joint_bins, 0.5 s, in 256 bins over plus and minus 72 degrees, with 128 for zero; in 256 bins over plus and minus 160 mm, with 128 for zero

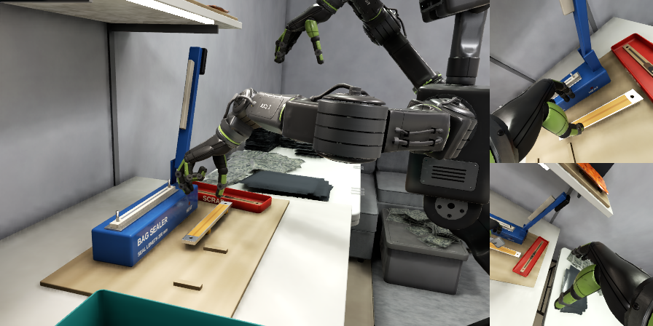R joints 138 5 -84 81 -82 99 -103, 422 68 405, 0 0 -100, 100 0 0, 96, tips 15 -12 123, 21 106 124, 4 106 125, -13 107 122, -28 104 102. L joints 109 74 -107 114 62 -66 61, 513 362 106, 2 0 -100, -97 -24 -2, 57, tips 15 -11 125, 24 -82 125, 6 -82 125, -10 -40 66, -21 -39 59. Torso joints 323. Base. Camera 39 1050 385, 46 -85 -25, -87 -48 4

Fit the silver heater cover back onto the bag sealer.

128 128 128 128 128 128 128 255 128 128 128 128 128 128 128 128 128 128 128 128 128 128 128 120 127 126 132 118 132 138 150 128 128 128 128 128 128 128 128 128 128 128 128 128 128 128 128 128 128 128
